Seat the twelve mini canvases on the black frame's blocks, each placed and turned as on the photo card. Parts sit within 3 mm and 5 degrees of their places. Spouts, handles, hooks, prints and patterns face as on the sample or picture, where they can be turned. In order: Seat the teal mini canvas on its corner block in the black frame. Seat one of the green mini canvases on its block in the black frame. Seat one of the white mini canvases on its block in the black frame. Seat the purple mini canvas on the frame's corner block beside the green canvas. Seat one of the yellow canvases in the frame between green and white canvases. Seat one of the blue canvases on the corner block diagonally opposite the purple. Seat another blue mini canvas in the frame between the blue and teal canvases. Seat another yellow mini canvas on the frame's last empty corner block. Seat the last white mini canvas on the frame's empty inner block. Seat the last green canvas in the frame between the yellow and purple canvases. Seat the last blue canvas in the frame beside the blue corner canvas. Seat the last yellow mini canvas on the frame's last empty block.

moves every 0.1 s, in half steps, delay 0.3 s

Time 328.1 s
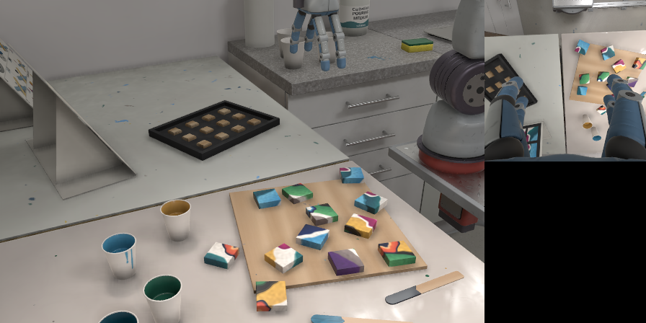C528 R535579511501600500537500407126t518426647i518574647m482574647r482426647e626494523

hold
R500504500
R498514500e498514498
R496526498e498528496
R496540498e498540496
R500548500e498542496
R500554500e498544496
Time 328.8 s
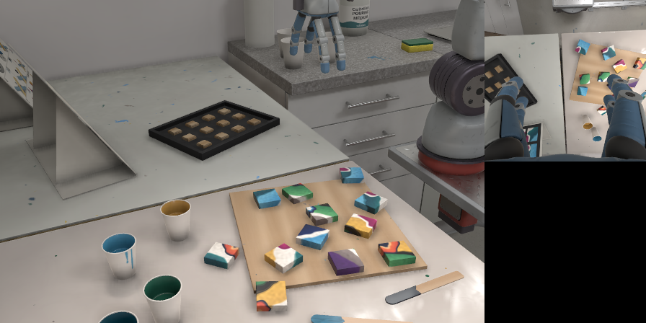C528 R534582511501600500537500407126t518426647i518574647m482574647r482426647e625496523

R500548500e500544496
R500542500e502544496
R500540500e502544496
R502542500e502544496
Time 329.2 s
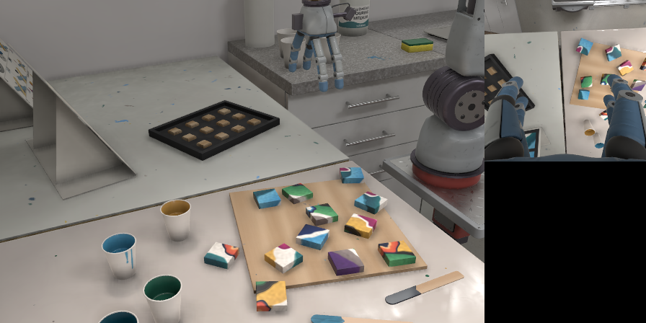C528 R534592511501600500537500407126t518426647i518574647m482574647r482426647e625505522

R502544500e502544496
R502542500e502544498
R500544500e502544498
R502542500e502544498
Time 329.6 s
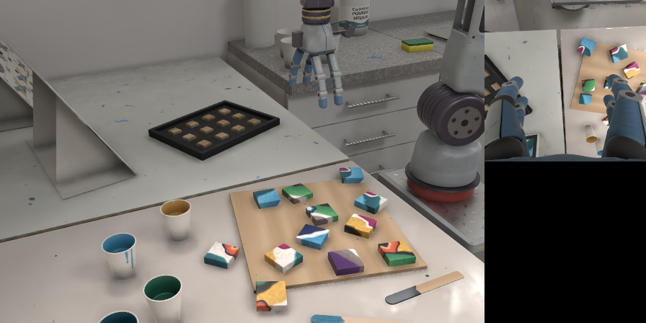C528 R535601511500600500537500407126t518426647i518574647m482574647r482426647e625515521

R502544502e502544498
R502542502e502544498
R500538500e502544498
R500528500e504544498
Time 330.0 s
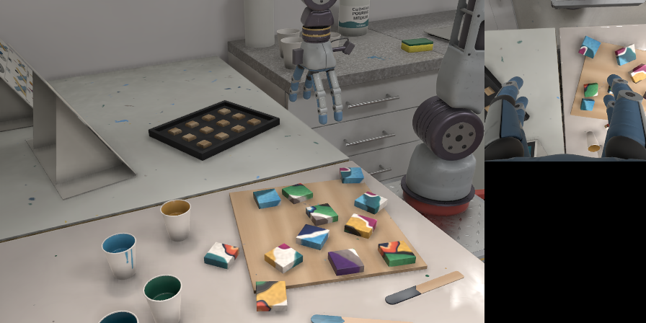C528 R535610511500600500537500407126t518426647i518574647m482574647r482426647e626524521

R500516500e504528500
hold
hold
R500502500
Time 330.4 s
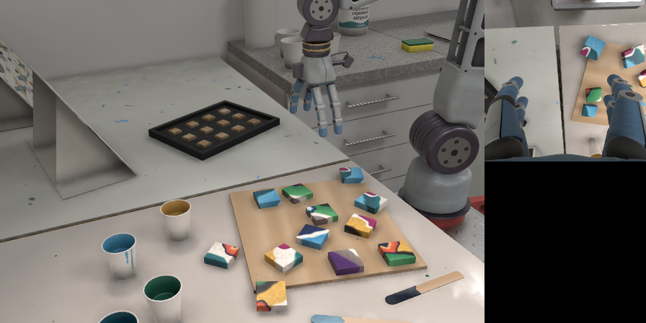C528 R535616511501600500537500407126t518426647i518574647m482574647r482426647e626532520

hold
hold
R504504490500498500500t500504500i500496500m500496500r500504500
R513510478500494500500t500507500i500493500m500493500r500507500
R529520453500486500500t500510500i500491500m500491500r500510500
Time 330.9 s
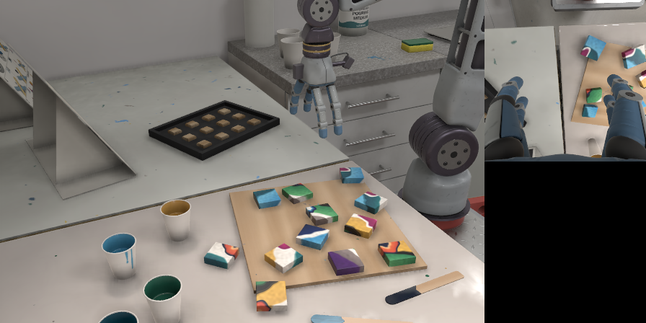C528 R535616511501600500537500407126t518426647i518574647m482574647r482426647e626532520

R546530425500478500500t500510500i500490500m500490500r500510500
R557538406500472500500t500508500i500490500m500490500r500510500
R563542398498468500500t500506500i500489500m500489500r500510500
R565544394498468500500t500505500i500489500m500489500r500511500
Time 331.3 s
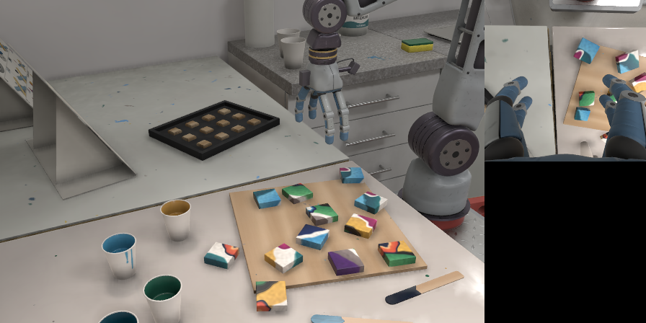C528 R541620502501600501545500411110t518437647i518563647m482563647r482437647e629532523

R565542394498468500500t500506500i500489500m500489500r500511500
R557538408498474500500t500507500i500489500m500489500r500511500
R544532427498480500500t500508500i500489500m500489500r500511500
R530524451498488500500t500508500i500490500m500490500r500510500
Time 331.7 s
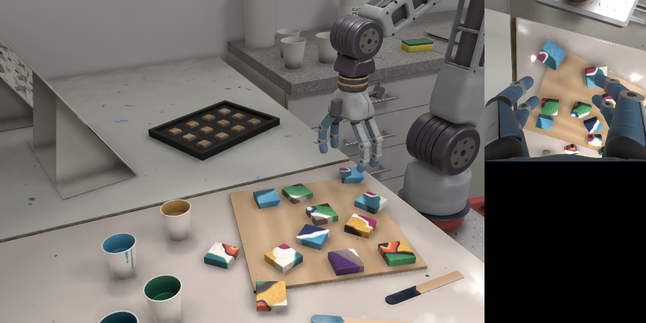C528 R554628481500600501564501423089t518445647i518550647m482550647r482450647e628533529

R515516472t500508500i500496500m500496500r500504500
R506508490t500508500i500496500m500496500r500504500
Rt500508500
Rt500507499i500484497m500484497r500516497
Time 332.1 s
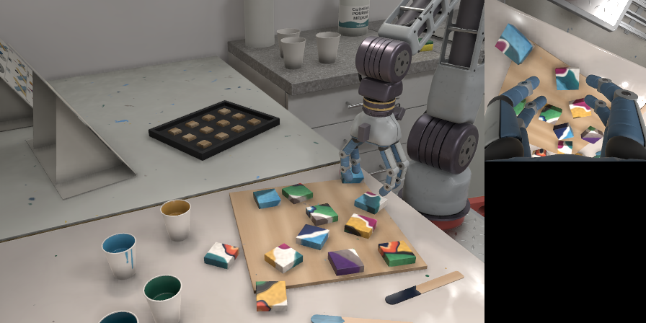C528 R561634470499600501571501430068t518455647i518539647m482539647r482461647e623532529

Rt500501500i500499500m500499500r500501500
Rt500503500i500499500m500499500r500501500
Rt500500501i500507501m500507501r500493501
Rt500501500
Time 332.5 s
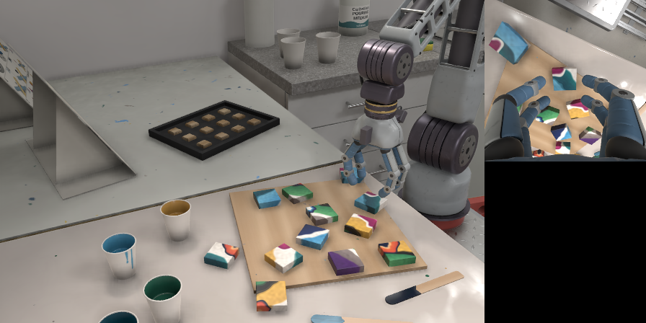C528 R561634469499600500571500430050t518463647i518530646m482530646r482470646e623532529

Rt500499500
hold
R500508500
R500522502
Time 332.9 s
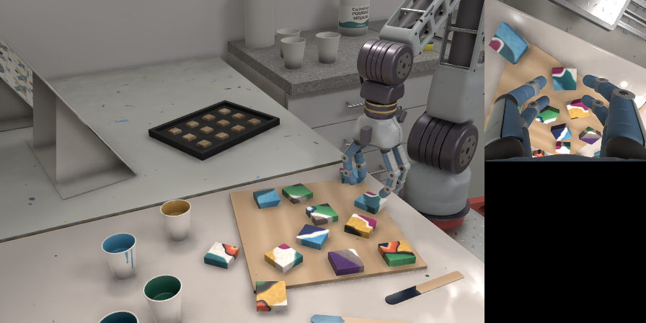C528 R561634469499600500571500430057t518464647i518536647m482536647r482464647e623532529

R500534502500502498500
R500538500
R500536500
R502528500
R500518500
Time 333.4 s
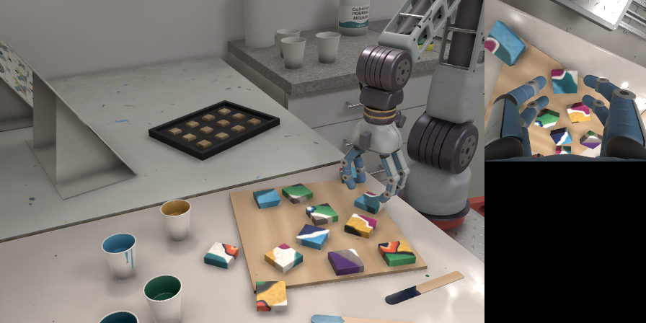C528 R561639470500600500571500429057t518463647i518536647m482536647r482464647e621532527

R500510500
R500506500
hold
R500500500
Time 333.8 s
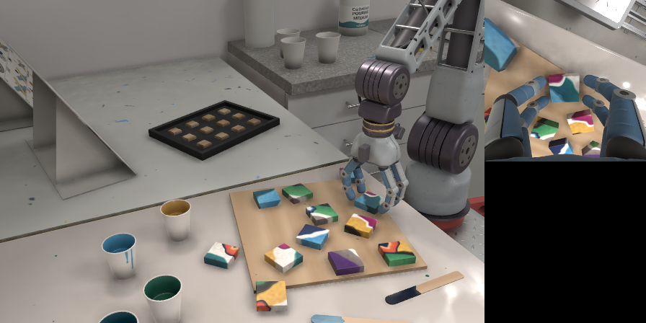C528 R561644470500600500571500429057t518463647i518536647m482536647r482464647e619531525

hold
Rt500501500i500499500m500499500r500501500
Rt500504500i500496500m500496500r500504500
Rt500505500i500495500m500495500r500505500
Rt500506500i500495500m500495500r500505500
Rt500506500i500495500m500495500r500505500
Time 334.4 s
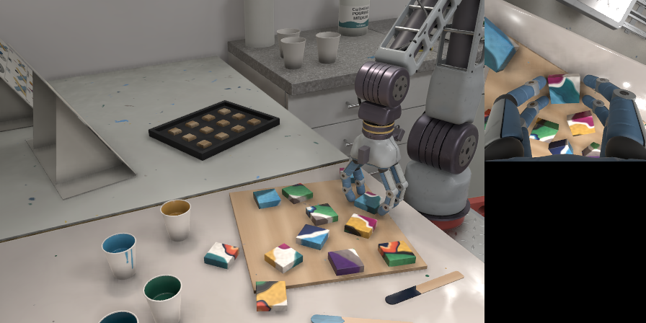C528 R561644470500600500571500429056t518464647i518536647m482536647r482464647e619531525

Rt500506500i500495500m500495500r500505500
Rt500502499i500497499m500497499r500502499
Rt500505498i500492498m500492498r500507498
hold
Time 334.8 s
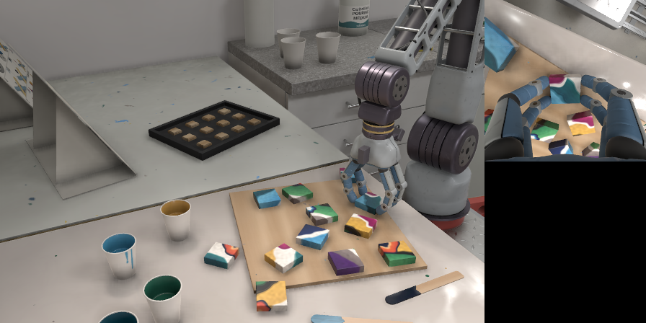C528 R561644470500600500571500429045t518470647i518531647m482531647r482469647e619531525

R500488500
R500470500m500494499
R487454520500512500500
R470444551500532500500
R452454579500552500500
R441474596500564500500
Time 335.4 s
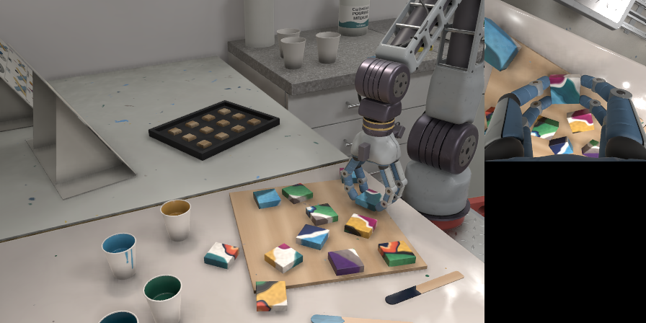C528 R561640470500600500570500429044t518471646i518530646m482530646r482470646e622532527

R435492606502570500500
R433498610502572500500
R433502610502572500500
R433502610502572500500
